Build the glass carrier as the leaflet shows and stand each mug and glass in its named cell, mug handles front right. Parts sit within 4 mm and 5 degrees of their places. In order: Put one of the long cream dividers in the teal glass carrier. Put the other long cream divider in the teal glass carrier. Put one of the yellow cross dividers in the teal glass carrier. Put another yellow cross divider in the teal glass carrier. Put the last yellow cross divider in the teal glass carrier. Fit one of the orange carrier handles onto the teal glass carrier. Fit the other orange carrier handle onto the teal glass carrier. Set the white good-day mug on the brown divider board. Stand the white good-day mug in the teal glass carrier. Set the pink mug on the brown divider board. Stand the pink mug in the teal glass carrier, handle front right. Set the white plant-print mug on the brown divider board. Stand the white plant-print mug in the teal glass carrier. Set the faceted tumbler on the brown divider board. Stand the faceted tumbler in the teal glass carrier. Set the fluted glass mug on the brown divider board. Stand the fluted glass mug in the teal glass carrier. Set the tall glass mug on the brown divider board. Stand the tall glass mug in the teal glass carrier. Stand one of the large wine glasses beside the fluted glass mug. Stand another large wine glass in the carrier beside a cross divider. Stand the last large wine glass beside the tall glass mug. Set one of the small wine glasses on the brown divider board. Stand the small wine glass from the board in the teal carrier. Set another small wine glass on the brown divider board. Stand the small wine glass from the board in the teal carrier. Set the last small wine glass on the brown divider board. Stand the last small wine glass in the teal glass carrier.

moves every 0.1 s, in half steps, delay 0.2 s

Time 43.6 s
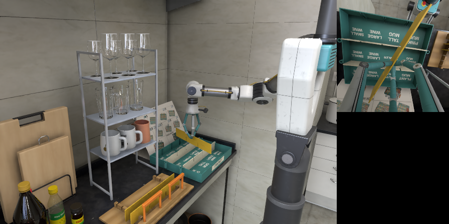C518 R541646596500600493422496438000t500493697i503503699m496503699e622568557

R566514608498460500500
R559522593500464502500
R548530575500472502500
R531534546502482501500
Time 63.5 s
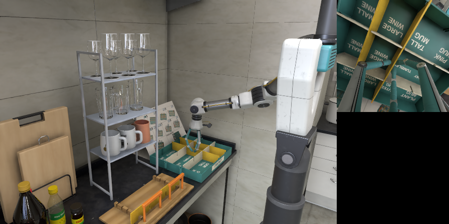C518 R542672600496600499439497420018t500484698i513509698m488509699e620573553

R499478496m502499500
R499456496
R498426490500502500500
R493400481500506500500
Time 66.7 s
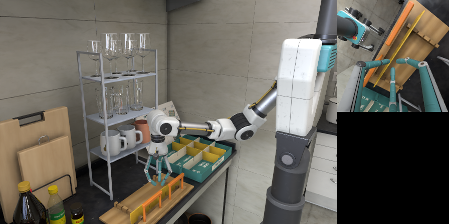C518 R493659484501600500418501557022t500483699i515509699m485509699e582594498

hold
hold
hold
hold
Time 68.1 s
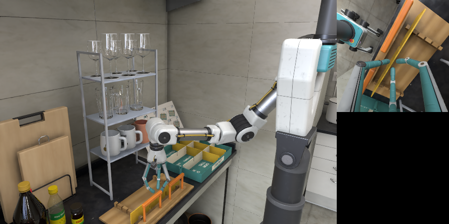C518 R492665484500600500418500558022t500483699i515509699m485509699e582594496

R501514498
R501506498
hold
Rt500503500i498499500m502499500
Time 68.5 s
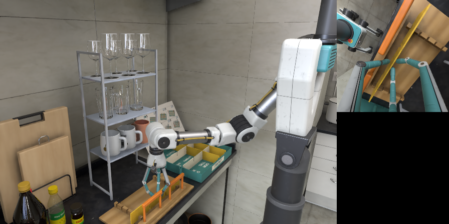C518 R492668484500600500418500558022t500483699i515509699m485509699e582595496

Rt500505500i496498500m504498500
Rt500505500i496498500m504498500
Rt500505500i496498500m504498500
Rt500505500i496498500m504498500
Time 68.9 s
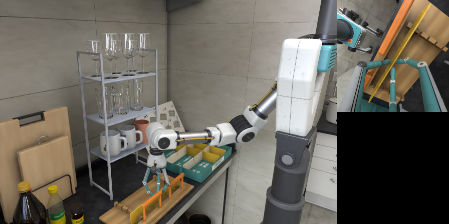C518 R492668484500600500418500558014t500488699i512507699m488507699e582595496

Rt500505500i496498500m504498500
Rt500501500i496497500m504497500
Rt500499500i501499500m504497500
Rm504496500
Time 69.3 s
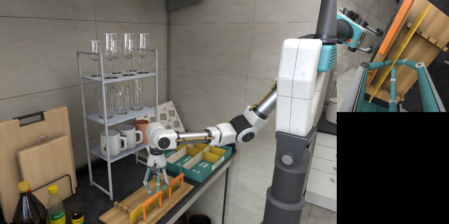C518 R492668484500600500418500558006t500491700i508505700m492505700e582595496

Rm505496500
Rt500509497i490494497m509494496
Rt500522490i473485487m524485486
Rt500534483i460477476m538477474
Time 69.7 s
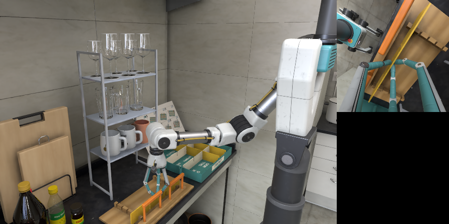C518 R492668484500600500418500558002t500491700i506504699m496504700e582595496

Rt500536482i459476473m541475471
Rt500534483
hold
hold
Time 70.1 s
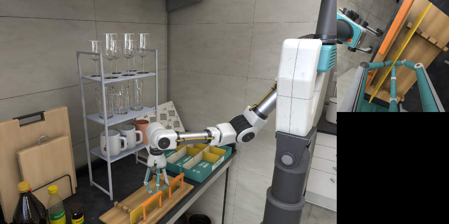C518 R492668484500600500418500558000t500494698i504504698m498504699e582595496

R501480498
R501458498e499496513
R500426500e496492519
R501402506498496500500
R510392526498486500500
R521396553498474500500
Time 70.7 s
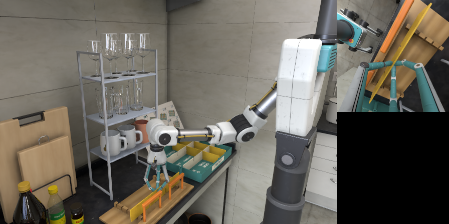C518 R492658484500600500418500557000t500494698i505504698m498504699e582594498

R530418575500464500500
R532440585498458500500
R536464590498456500500
R536480590498456500500
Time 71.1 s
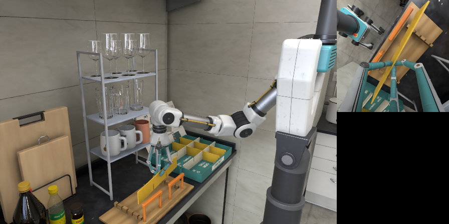C518 R495644494499600499410499544000t500494698i505504698m498504699e585592509

R536490590498456500500
R534494591498456500500
R534496591498456500500
R534496591498456500500
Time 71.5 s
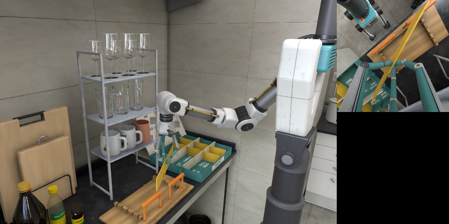C518 R502640510499600498402499518000t500494698i505504698m498504699e592590522

R536494590498456500500
R536494590498456500500
R536496590500456500500
R534494591500456502500
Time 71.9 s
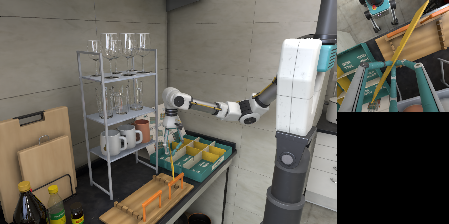C518 R509640529499600496401499487000t500494698i505504698m498504699e599585534

R536494590499454502500
R536494590499454502500
R536494592499456502500
R534496593498456500500
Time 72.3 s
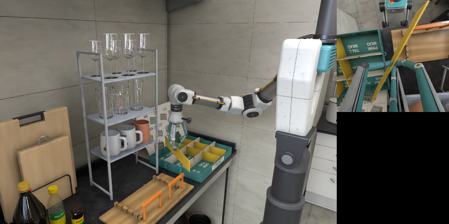C518 R514640543499600495407497463000t500494698i505504698m498504699e606580543

R536498590498456500500
R534504591499456502500
R535520588499456502500
R535538588500456502500
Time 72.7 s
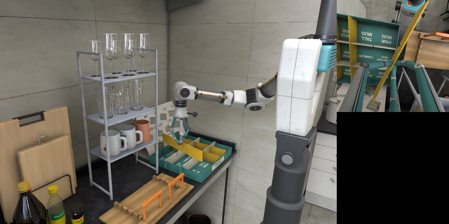C518 R521640562500600493422496437000t500494698i505504698m498504699e611574551

R530556577500462500500
R522566560500470502500
R515558536500482502500
R507544513
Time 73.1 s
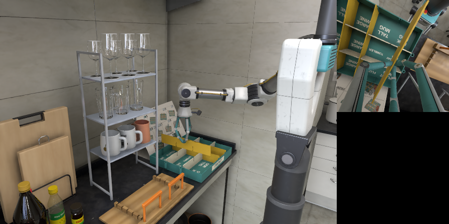C518 R526649576501600492439495421000t500494698i505504698m498504699e613571553

R502522500
hold
R499500496502500500500
hold
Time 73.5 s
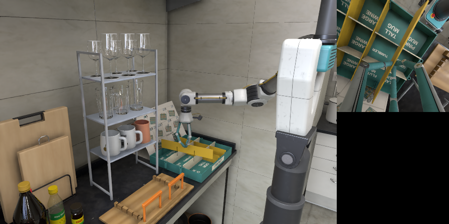C518 R527655578501600492442494418000t500494698i505504698m498504699e612572552

hold
R500496498500504500500
R500498498500506500500
R501498498500508500500
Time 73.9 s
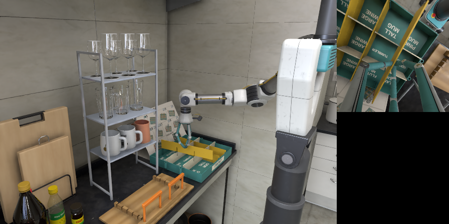C518 R527655578501600493442495419000t500494698i505504698m498504699e612572552

R501498498502508500500
hold
R500498498500504500500
R499498496500502500500
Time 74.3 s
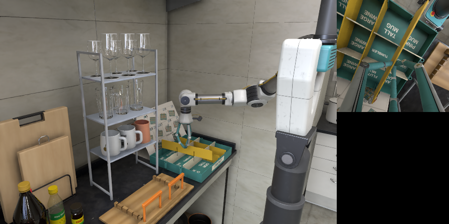C518 R527656578501600493438495421000t500494698i505504698m498504699e612572552

hold
hold
hold
R501496498
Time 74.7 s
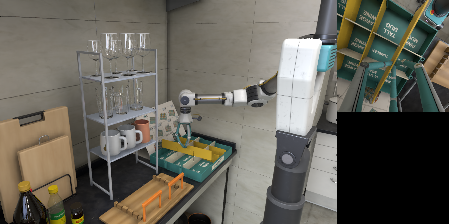C518 R527656578501600493438495422000t500494698i505504698m498504699e612573552

hold
R501494498
hold
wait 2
R501504498
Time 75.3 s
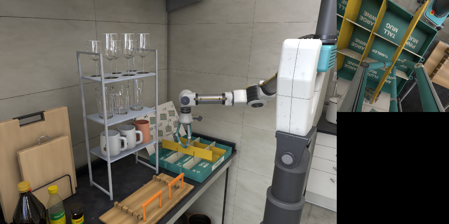C518 R527655578501600493438495422000t500494698i505504698m498504699e612572552

R501510498
R501516496
R501516496
R501518498
R501516498
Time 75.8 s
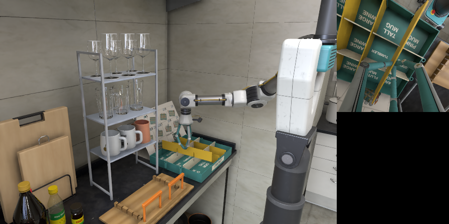C518 R527658578501600493438495422000t500494698i505504698m498504699e612573551

R498512499m539474472
R496506499
R498504500
R500506498
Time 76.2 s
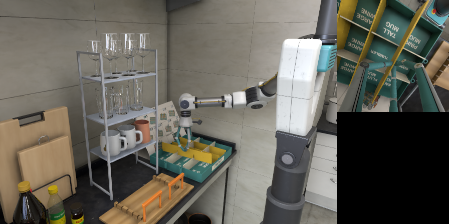C518 R527661578501600493438495422000t500494698i505504698m498504699e611574550

R501510498500500502500
R501514496503500503500
R503518495503500505500
R503522495503500505500
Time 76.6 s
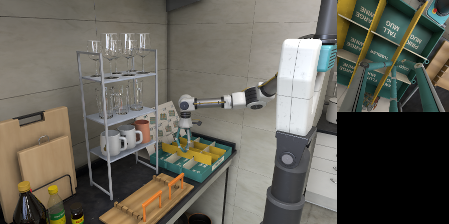C518 R527663579500600493438495422000t500494698i505504698m498504699e611575550

R503528495503500505500
R503532495503500503500
R503530495503500503500
R503524497
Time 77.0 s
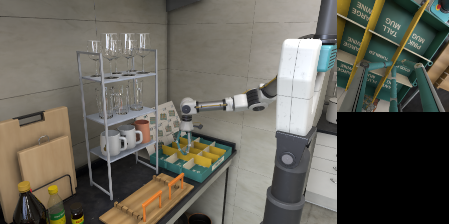C518 R527669578497600495438494422000t500494698i505504698m498504699e613577548

hold
R501504498
hold
hold
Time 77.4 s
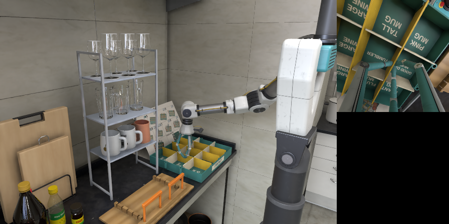C518 R527672578496600496438494422000t500494698i505504698m498504699e613578548

Rt500517493i478487489m521486488
Rt500499500i500500501m500500501
Ri501500500m499500500
Rt500499500i501500500m499500500
Rt500499500i501500499m499500499
Rt500498500i502500500m498500500
Rt500491500i507503500m490504500
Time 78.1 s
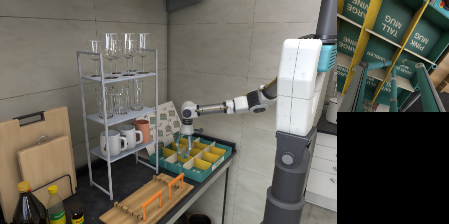C518 R527672578496600496438494422005t500491698i507506699m496506699e613578547

Rt500491501i509503501m487504500
Rt500495501i506502500m490502500
Ri502501500m497500500
R499486496m501499500
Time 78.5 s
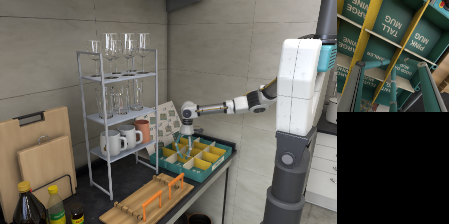C518 R527672578496600496438494422023t500482699i515509699m484510699e613578547

R500468498e505486513
R498444490500504500500t500493500i506503500m495503500
R497420480500510500500
R494414458500520498500
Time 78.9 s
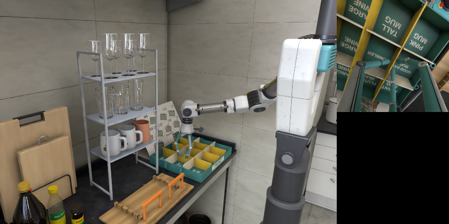C518 R527666578496600496437494423029t500479699i518510699m482510699e614576549

R491428436500532498500
R487448419500540498500
R485460411501544498500
R485464409500546498500
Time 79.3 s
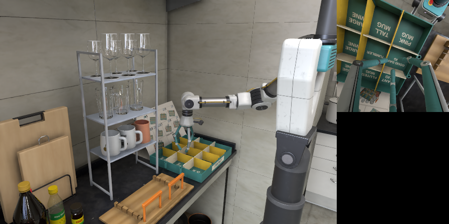C518 R525655569496600497425495434035t500476699i521512699m479512699e618576550

R485466409500546498500
R485468411500546498500
R485472411499544496500
R485474411499544496500
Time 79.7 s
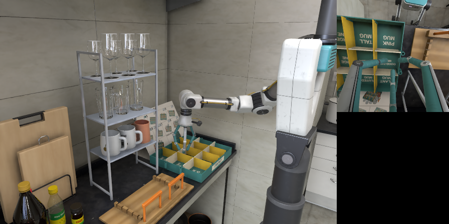C518 R522649552496600498408496460035t500476699i521512699m479512699e617581545

R485478411500546498500
R485484411500546498500
R485486411501546498500
R485490411501544498500
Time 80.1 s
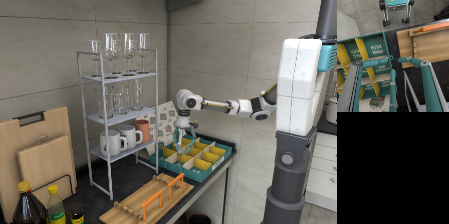C518 R520646538497600499401497484035t500476699i521512699m479512699e613587538

R485494411500544498500
R485498411500546498500
R485502411500546498500
R485504411501546498500
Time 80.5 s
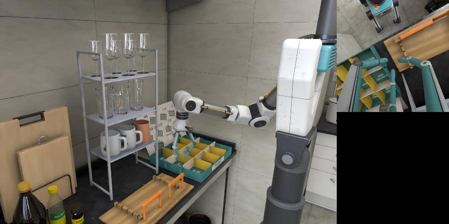C518 R517645521498600499401498515035t500476699i521512699m479512699e608593529

R485508411501544498500
R485508411501544498500
R485508411500544498500
R486506421500540498500
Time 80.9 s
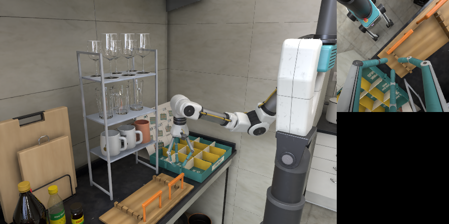C518 R515646506500600500409500541035t500476699i521512699m479512699e603598516

R489504437500532498500
R495502460502520500500
hold
R500500492
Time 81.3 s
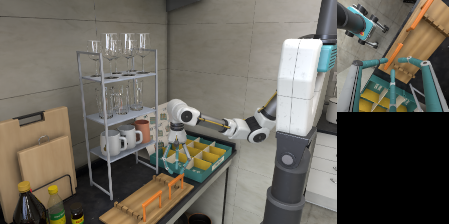C518 R513647496500600500417501556035t500476699i521512699m479512699e599601506

hold
hold
hold
hold
R500498498
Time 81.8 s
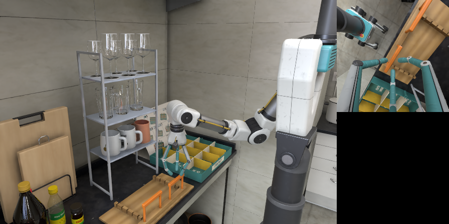C518 R513647495500600500418500557035t500476699i521512699m479512699e600601506

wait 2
R499510496
R499522496498502500500
R499534496
R499536496
R499532496e508500506
